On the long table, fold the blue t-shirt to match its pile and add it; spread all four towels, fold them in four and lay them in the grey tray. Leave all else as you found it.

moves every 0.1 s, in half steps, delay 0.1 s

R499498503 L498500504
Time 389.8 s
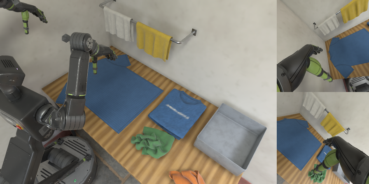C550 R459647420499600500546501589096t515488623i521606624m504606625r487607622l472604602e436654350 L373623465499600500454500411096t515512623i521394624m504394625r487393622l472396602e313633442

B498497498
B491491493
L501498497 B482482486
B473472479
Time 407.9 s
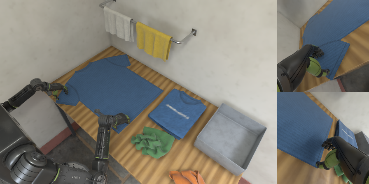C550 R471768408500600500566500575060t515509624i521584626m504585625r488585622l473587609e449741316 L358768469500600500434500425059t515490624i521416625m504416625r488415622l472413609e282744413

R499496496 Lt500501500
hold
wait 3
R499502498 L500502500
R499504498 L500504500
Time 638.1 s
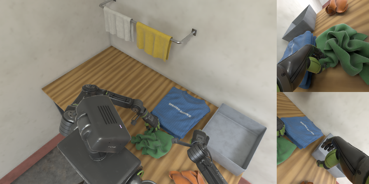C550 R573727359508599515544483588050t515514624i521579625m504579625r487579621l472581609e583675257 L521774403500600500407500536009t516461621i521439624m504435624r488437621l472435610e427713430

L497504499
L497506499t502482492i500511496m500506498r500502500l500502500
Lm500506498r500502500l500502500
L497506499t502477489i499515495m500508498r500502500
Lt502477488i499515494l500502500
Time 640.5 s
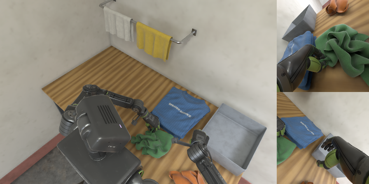C550 R573727359508599515544483588050t515514624i521579625m504579625r487579621l472581609e583680257 L522774403500600500407500536003t517458622i520441625m504439624r488444621l472442610e428713430

Re499526498
Re499528498
Re498528501
R500498500e497532499
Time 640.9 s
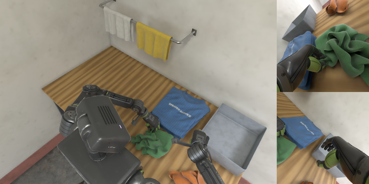C550 R573727359508599515544483588050t515514624i521579625m504579625r487579621l472581609e583686257 L522774403500600500407500536003t517458622i520442625m504439624r488444621l472442610e428713430

Re497534499 Lr500501500
Re497534502
Re497534502
Re495538503
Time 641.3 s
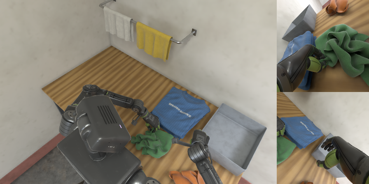C550 R573727359508599515543483588050t515514624i521579625m504579625r487579621l472581609e582693257 L522774403500600500407500536003t517458622i520442625m504439624r488445621l472442610e428713430

Re494540506
Re493544507
R498496501e491552508
Re489554512
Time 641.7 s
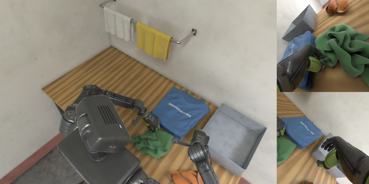C550 R573727359507599515543483589050t515514624i521579625m504579625r487579621l472581609e580703259 L522774403500600500407500536003t517458622i520442624m504439624r488445621l472442610e428713430

R499498498e484558515
R499498498e480566520
R500498500502502499500e476570525
R500498500e470572531
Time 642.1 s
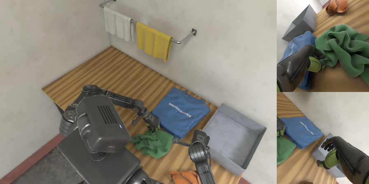C550 R573727359507598516544482588050t515514624i521579625m504579625r487579621l472581609e576716263 L522774403500600500407500536003t517458622i520442624m504439624r488445621l472442610e428713430

Re466572539
R499498498e467564541
Re479538526 Ll500501500
hold
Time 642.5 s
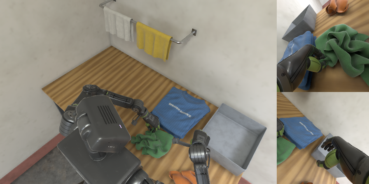C550 R573727359507598516543482588050t515514624i521579625m504579625r487579621l472581609e570729270 L522774403500600500407500536003t517458622i520442624m504439624r488445621l472443610e428713430

hold
hold
R499494498502502506500t500499500i500501500m500501500r500501500l500501500 L493486497499500498500
R501490497506502513500t500498500i500502500m500502500r500502500l500502500 L489468498498498497500
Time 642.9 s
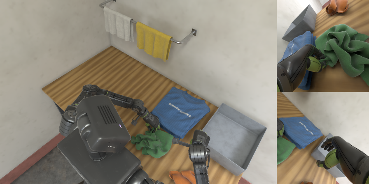C550 R573727359506599516544483588050t515514624i521579625m504579625r487580621l472582609e570729270 L522773402501600500407501536003t517458622i520441625m504439624r488445621l472443610e427713430

R501488497508502516500 L489456498499496496500i500519492m500510496
R501490497508502516500t500498500i500502500m500502500r500503500l500502500 L489452498499496496500
R499488498508502516500r500502500 L489450498498496494500
R499488498509502518500t500498500i500502500m500502500l500502500 L488448500497494492500t501472485m501509497
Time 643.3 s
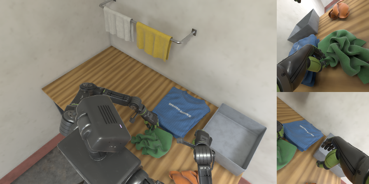C550 R573725359494597522548483586054t515512624i521582625m504581625r487582621l472584609e568730268 L520764402505600499406505533001t519457622i523441625m503441624r488445621l472443610e423709432

R500488500509502518500 L489446502496494491500
R498488501509500518500t500498500m500502500r500501500 L489442505498494489500r500501500
R497486502509500521500l501501500 L488440503498492489500t501472485i496520492m501509496l500501500
R495486503510502522500t500498500i500501500r500502500 L486436504497492488500
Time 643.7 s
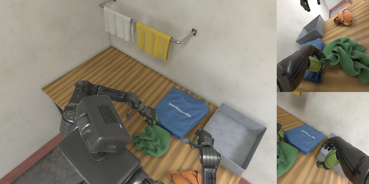C550 R573722360479593530551485584058t515510624i521583625m504584625r487583621l472586609e567731268 L518750403513599497405514527001t518457622i521440625m503441625r488446621l472444610e417705432

R496484505510502522500m500501500 L484432505496492486500m501510496
R493484507510502522500t500498500i500502500m500502500r500502500l500501500 L484428505496490486500t502472485i500522491
R492484510511502524500 L486426507497490485500r500501500
R492484510512502526500t500498500i500502500m500502500r500502500l500502500 L484424508497490485500l501501500
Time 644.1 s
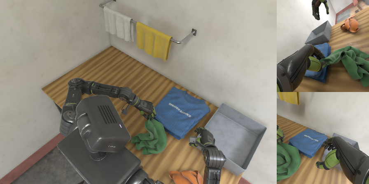C550 R571719361465586536555487583061t515509624i521585625m504585625r487585621l473587609e566734270 L515736405523597496405523521001t518456622i521440626m503441625r488446621l472444610e409701432

R492484510513502527500 L484420508496490486500t502472484e467466500
R491484508513502527500t500498500i500502500m500502500r500502500l500502500 L484416508496488483500m501510496
R493484507515502526500 L484414508496488483500
R493486507514502525500t500498500i500502500m500502500r500502500l500501500 L484414508496490483500
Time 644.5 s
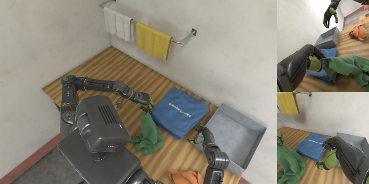C550 R569715364449573545559491580065t515507624i521587625m504587625r487587621l472590609e563737273 L513718407535594496407535512000t519456622i522440626m503442625r488447621l473445610e401694432

R492486505514504522500l500501500 L486414507499492484500i498523490
R492486505513506520500t500498500i500502500m500502500r500502500l500501499 L488412510500492486500
R492484505515508519500 L489412512500490486500
R492486505515508519500t500498500i500502500m500502500r500502500l500503499 L490414511499490484500
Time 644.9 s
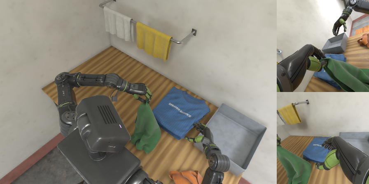C550 R567711366441558556564492576069t515505624i521589625m504589625r487589621l473588610e558742275 L510697410547588499412547505000t518456622i521440626m503442625r488447621l473445610e397688431

R492486505515508519500 L492414513499492484500
R492486505514506517500t500498500i500502500m500502500r500502500 L492416513500492486500
R493488504513506516500 L493420514500492486500e494478499
R493488504513506516500t500498500i500502500r500502500l500501499e469520515 L495420515500492486500e497476499
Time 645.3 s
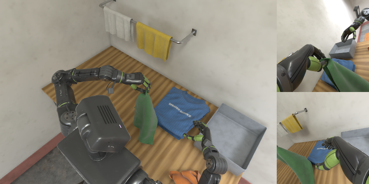C550 R566709368437545563568493573072t515503624i522590625m504591625r487591621l472592608e553746276 L509681413555583502417555500000t518456621i521440626m503441625r488447621l473445610e395684431

R493488504513506516500e470520517 L497426514501494487500
R492490503511506517500t500498500m500501500l500502499e473518510 L497430514501494487500
R492490503510506515500e477516508 L497432514501494487500
R494490502512506514500i499501500m500502500r500501500 L498436511500494488500
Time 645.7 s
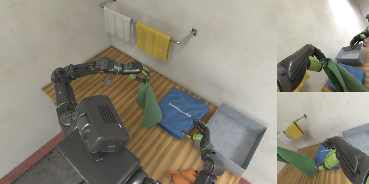C550 R564706370436532570573496569075t515502624i522592625m504592625r487592621l473591609e547749279 L509666417563578505422563497000t518455621i521439626m503441625r488447621l473445610e396680431

R494492502510504512500 L499440513500494488500
R495492503510504512500t500499500i500502500r500501500l499504499 L499442513501494490500
R495492503509504511500i500501500 L500444512501494490500
R496494501508504512500t500499500i500501500m500501500r500501500 L502448511501494490500
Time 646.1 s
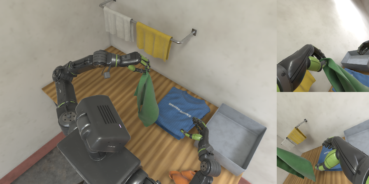C550 R563704371436521574575497566077t515501624i521593625m504593625r487593621l472594607e542752281 L509653420568573508427568493000t518455621i521439626m503441625r488447621l473445610e399678432

R496494501508504512500 L501452509502494492500
R496494501508504509500t500499500i500501500m500501500r500502500l500501500 L499454510502496492500
R494492502508504509500 L498454508501496490500
R496494501505504508500 L498458508499496491500
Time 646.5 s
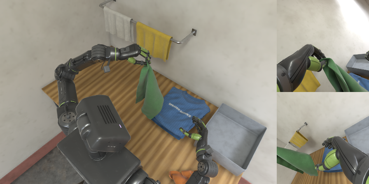C550 R562703372437511577578500563079t514500624i521594625m504594625r487595621l472595607e537754282 L510642423573568511433574491000t518455621i521439626m503441625r488447621l473445610e401675433

R497496499503502505500 L501474504
Lt502473485
hold
hold
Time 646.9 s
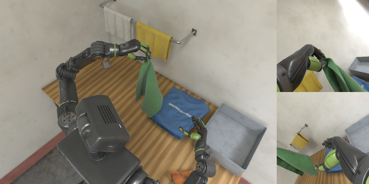C550 R562703372438509578578500563080t514499624i521594625m504594625r487595621l472594607e536755283 L510640424573567511434574490000t518455621i521439626m503441625r488447621l473445610e403675434

hold
hold
hold
L499498496
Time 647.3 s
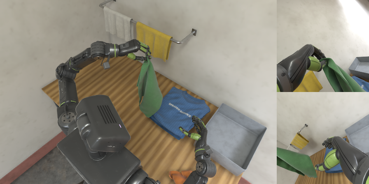C550 R562703372438509578578500563080t514499624i521594625m504594625r487595621l472594607e536755283 L510640424573567511434574490000t518455621i521439626m503441625r488447621l473445610e403675434

hold
L499498496
hold
hold
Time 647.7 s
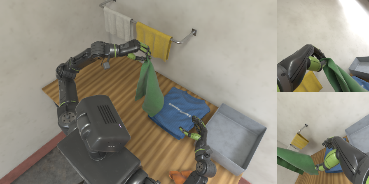C550 R562703372438509578578500563080t514499624i521594625m504594625r487595621l472594607e536755283 L510641423573567511434574490000t518455621i521439626m503441625r488447621l473445610e403675434

B500501500
B499506500
B497513500
B494522500
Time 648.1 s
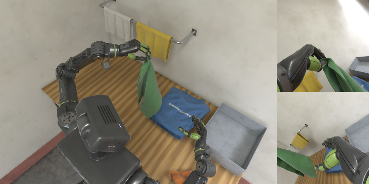C550 R561703373438509578578501563080t514499624i521594625m504594625r487595621l472594607e534754284 L509641424573567511433574490000t518455621i521439626m503441625r488447621l473445610e400675435

B492530499
B490538499
B489545500
B487551500
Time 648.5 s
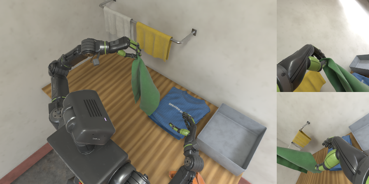C550 R543703381438509578578500563080t514499624i521594625m504594625r487595621l472594607e519755291 L491640433573567511434574490000t518455621i521439626m503441625r488447621l473445610e386675442

B486555499
B486558499
B485561499
B484562499
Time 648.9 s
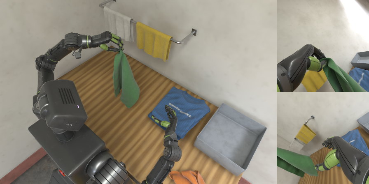C550 R523703392438509578578500562080t514499624i521594625m504594625r487595621l472594607e496755303 L471640443573567511434574490000t518455621i521439626m503441625r488447621l473445610e363675454

B484563499
B485562499
B485561499
B486557499
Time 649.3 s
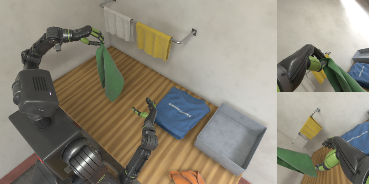C550 R498702404438509578578500562080t514499624i521594625m504594625r487595621l472594607e471755315 L446641456574567510434574491000t518455621i521439626m503441625r488447621l473445610e339675467

B487553500
B488546500
B489541499
B491534499
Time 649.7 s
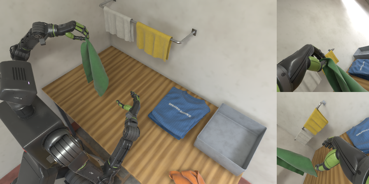C550 R479702414438509578579500562080t514499624i521594625m504594625r487595621l472594607e452754325 L427641466574567510434574491000t518455621i521439626m503441625r488447621l473445610e320675477

B494526500
B496518500
B498509500
hold
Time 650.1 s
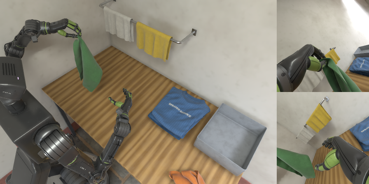C550 R471702418438509578579500562080t514499624i521594625m504594625r487595621l472594607e444755329 L419641470574567510434574491000t518455621i521439626m503441625r488447621l473445610e313674481

B501497500
B502493500
B502491500
hold
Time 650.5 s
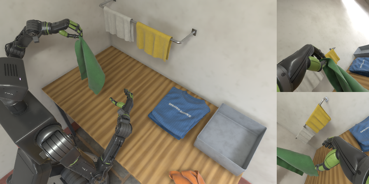C550 R474703416438509578579501562080t514499624i521594625m504594625r487595621l472594607e447754328 L423641468573567510434574491000t518455621i521439626m503441625r488447621l473445610e315675480

hold
hold
L492498503
hold
